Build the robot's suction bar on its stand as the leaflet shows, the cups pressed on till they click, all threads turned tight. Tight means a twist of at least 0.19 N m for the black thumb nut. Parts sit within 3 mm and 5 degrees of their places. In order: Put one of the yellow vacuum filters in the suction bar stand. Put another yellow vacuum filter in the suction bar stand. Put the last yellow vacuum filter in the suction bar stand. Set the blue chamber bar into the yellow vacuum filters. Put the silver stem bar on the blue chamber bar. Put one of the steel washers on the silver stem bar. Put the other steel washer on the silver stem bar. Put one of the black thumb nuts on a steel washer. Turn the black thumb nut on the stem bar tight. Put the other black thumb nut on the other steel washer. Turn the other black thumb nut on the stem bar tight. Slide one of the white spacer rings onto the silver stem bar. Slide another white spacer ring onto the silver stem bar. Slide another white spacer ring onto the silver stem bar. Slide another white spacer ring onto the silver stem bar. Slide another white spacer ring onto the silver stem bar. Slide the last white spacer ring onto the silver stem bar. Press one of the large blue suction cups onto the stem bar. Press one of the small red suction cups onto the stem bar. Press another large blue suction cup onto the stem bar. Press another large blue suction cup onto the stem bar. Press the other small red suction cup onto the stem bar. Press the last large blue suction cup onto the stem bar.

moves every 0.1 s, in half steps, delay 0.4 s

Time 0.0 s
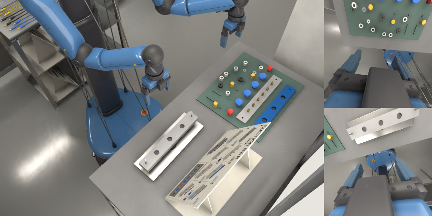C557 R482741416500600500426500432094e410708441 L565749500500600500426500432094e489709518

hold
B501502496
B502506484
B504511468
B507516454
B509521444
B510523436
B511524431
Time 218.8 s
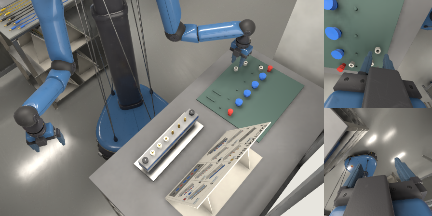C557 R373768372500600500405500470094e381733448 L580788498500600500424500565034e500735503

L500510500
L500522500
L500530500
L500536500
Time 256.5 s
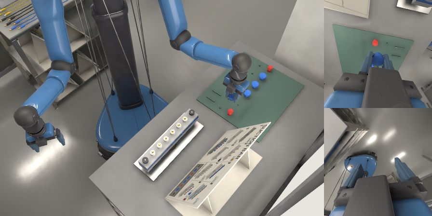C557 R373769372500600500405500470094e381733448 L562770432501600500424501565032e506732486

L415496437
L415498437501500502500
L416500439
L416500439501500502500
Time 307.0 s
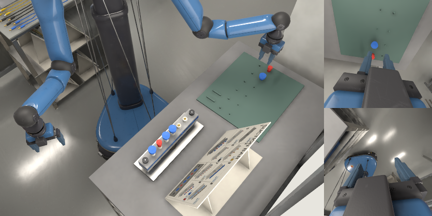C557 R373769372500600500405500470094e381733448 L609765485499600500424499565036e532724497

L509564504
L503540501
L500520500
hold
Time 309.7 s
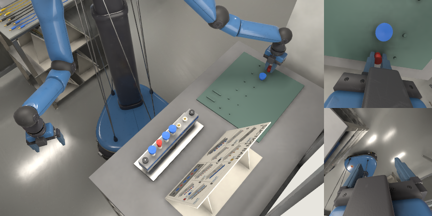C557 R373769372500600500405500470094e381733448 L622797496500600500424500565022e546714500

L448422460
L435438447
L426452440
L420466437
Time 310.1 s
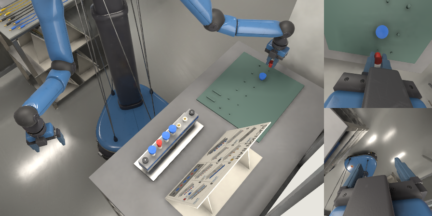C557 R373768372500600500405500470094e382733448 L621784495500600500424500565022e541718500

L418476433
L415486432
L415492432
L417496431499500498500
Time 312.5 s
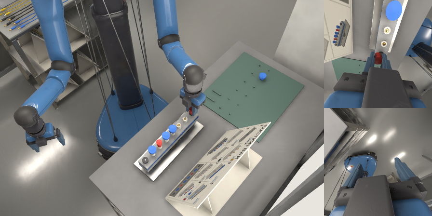C557 R373769372500600500405500470094e382733448 L516765410502600497424503565022e493734484

hold
L500500500
hold
hold
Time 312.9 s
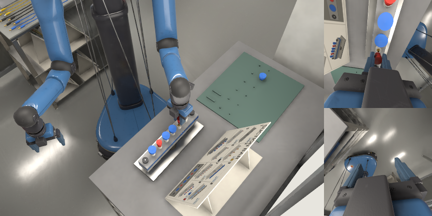C557 R373769372500600500405500470094e381733448 L504768401500600500424500565022e491732477

L500502500503500501500
L500506500
L500508500
L500510500
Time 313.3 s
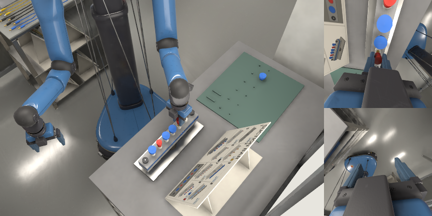C557 R373769372500600500405500470094e381733448 L504768401500600500424500565022e491732477

L500510500
L500510500
L500510500
L499510503
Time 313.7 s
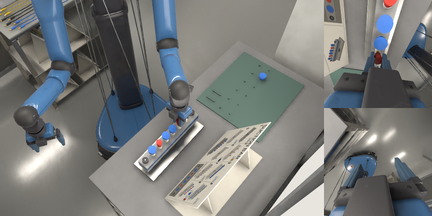C557 R373769372500600500405500470094e381733448 L504770401500600501424499565022e492732477

L499508503
L500510500
L500512500
L500500500
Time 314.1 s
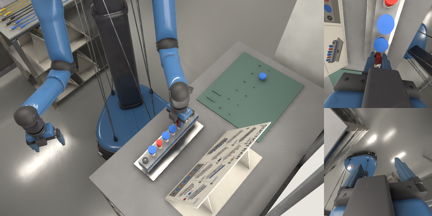C557 R373769372500600500405500470094e381733448 L504772401500600501424499565022e491732478

hold
hold
hold
hold
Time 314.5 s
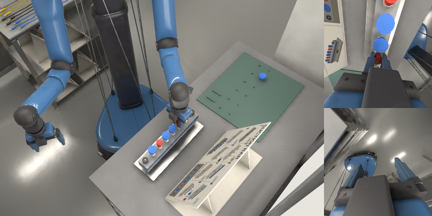C557 R373768373500600500405500470094e382733448 L504773401500600500424500565022e491732478

hold
hold
L500506500
L500512500
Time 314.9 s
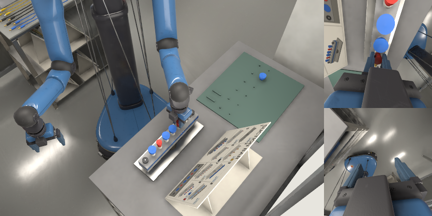C557 R373769372500600500405500470094e382733448 L504773401500600501424499565022e491732478

L500516500
L500518500
L500518500
L500520500
hold
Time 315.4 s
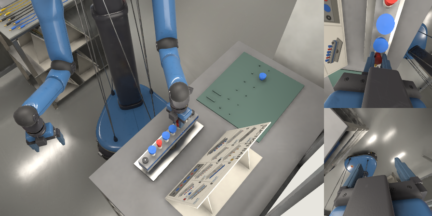C557 R373768373500600500405500470094e382733448 L504773401500600500424500565022e491732478

hold
L499512503
L499504503
L498498501
L498492501
hold
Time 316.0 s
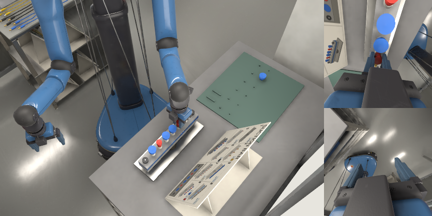C557 R373769373500600500405500470094e382733449 L504773401500600500424500565022e491732478

hold
hold
L498498501500500500500
hold
hold
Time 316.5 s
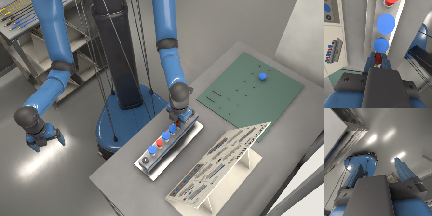C557 R373769372500600500405500470094e381733448 L504773401500600501424500565022e491732478

hold
L500500500
hold
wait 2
L500500500500500500524
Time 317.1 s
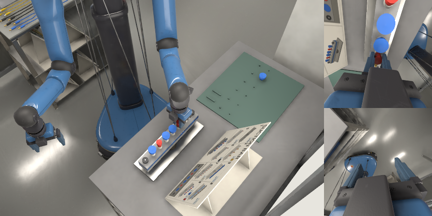C557 R373769372500600500405500470094e381733448 L504773401500600501424500565022e491732478

hold
hold
hold
hold
hold
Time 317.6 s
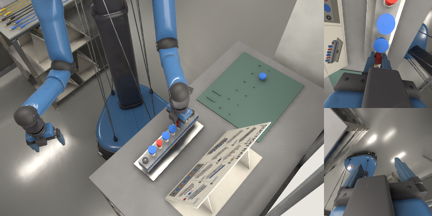C557 R373769372500600500405500470094e381733448 L504773401500600501424500565022e491732478

hold
L498486501
L499468503
L509464509498500501500
L524470519496500500500
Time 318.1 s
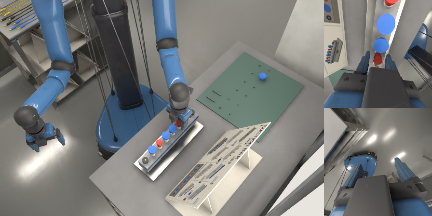C557 R373769372500600500405500470094e381733448 L504773401500600501424500565046e491732478

L546478534495500498500
L568486549495500498500
L581494561495500498500
L586498565496500497500
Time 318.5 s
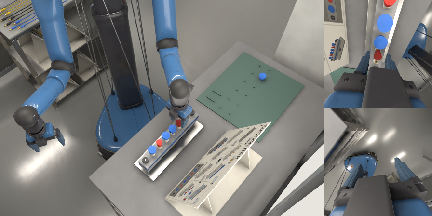C557 R373769372500600500405500470094e382733448 L505768402500600500424500565046e492732478

L587500567500500496500
L587500567
L587500567501500497500
L589500568501500497500
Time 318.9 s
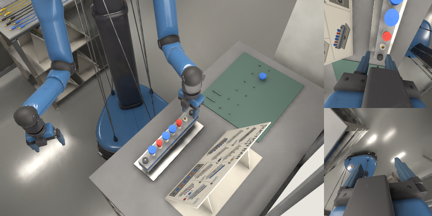C557 R373769372500600500405500470094e381733448 L518765412501600495424504565046e493734485

L589500568503500496500
L587500568
L587500568504500498500
L588500566504500498500
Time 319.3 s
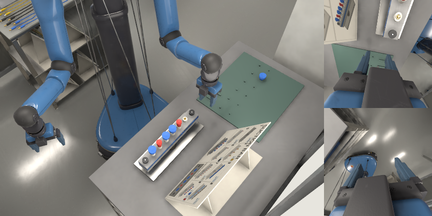C557 R373769372500600500405500470094e381733448 L537764426502600494424505565046e495735492

L588500566504500498500
L587500568504500500500
L587500568505500502500
L587498568505500502500
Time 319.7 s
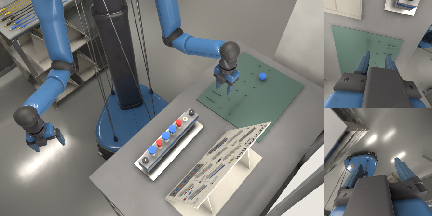C557 R373769372500600500405500470094e381733448 L557764441503600496424505565046e499735493

L587498567504500503500
L588500566503500505500
L587504567
L587512567
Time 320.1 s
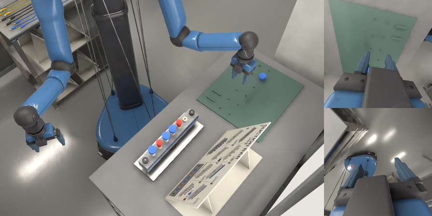C557 R373769372500600500405500470094e381733448 L576765456503600498424503565046e508733493

L578530560
L565554549
L549574535
L529584520
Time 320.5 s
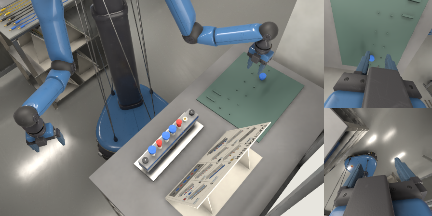C557 R373769372500600500405500470094e381733448 L594765471499600500424500565046e521729493

L515572510
L506550503
L502528499
hold
